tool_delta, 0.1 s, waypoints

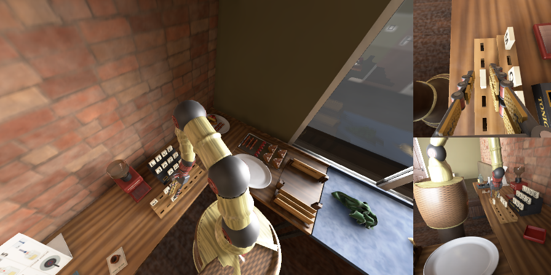R -215 933 312, -39 81 -45, -76 -1 65, 29. Base. Camera 1045, 0 76 65, 100 0 0

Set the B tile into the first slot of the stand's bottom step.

R498500509500500500500 B501500500
